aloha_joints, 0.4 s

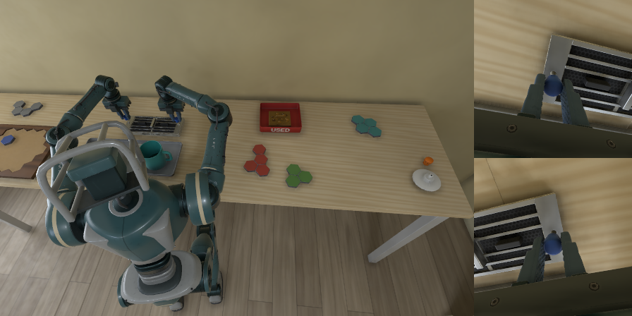R joints 106 20 -99 69 -76 91 -118, 558 -110 67, 3 -1 -100, -25 -97 0, 22. L joints 103 13 -100 44 103 -93 16, 622 145 68, 3 -1 -100, -25 -97 0, 22. Torso joints 265. Base. Camera -361 -311 954, 58 -5 -81, -15 -99 -5
[1.803, 0.229, -1.743, 0.766, 1.805, -1.624, 0.276, 0.20, 1.851, 0.354, -1.735, 1.207, -1.327, 1.590, -2.054, 0.20, 0.265, 0.000, 0.000, 0.000]

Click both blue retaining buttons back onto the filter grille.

[1.792, 0.247, -1.780, 0.810, 1.824, -1.581, 0.294, 0.00, 1.828, 0.363, -1.745, 1.236, -1.343, 1.561, -2.029, 0.00, 0.265, 0.000, 0.000, 0.000]
